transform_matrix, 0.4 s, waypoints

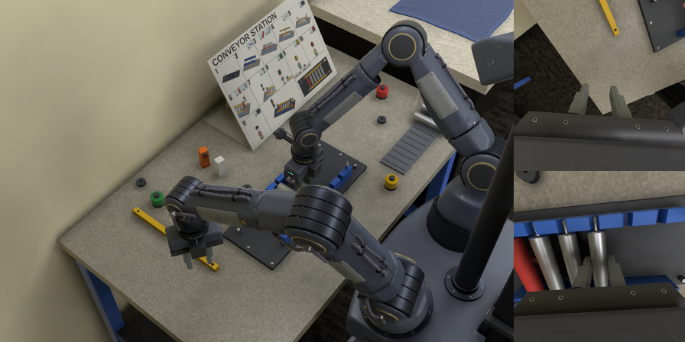R 463 -40 45, 0 0 -100, 1 -100 0, 24. L 434 376 216, 0 0 -100, -56 -83 0, 34. Base. Camera -188 850 1447, 43 -47 -77, -76 -65 -3
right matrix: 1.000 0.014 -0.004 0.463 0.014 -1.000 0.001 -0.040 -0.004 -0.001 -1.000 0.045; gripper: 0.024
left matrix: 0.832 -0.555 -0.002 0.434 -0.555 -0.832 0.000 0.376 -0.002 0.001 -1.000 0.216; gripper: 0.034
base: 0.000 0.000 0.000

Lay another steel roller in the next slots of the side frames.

right matrix: 1.000 0.017 0.003 0.463 0.017 -1.000 0.000 -0.040 0.003 0.000 -1.000 0.045; gripper: 0.039
left matrix: 0.832 -0.555 -0.002 0.434 -0.555 -0.832 0.001 0.376 -0.002 0.000 -1.000 0.216
base: 0.000 0.000 -0.001
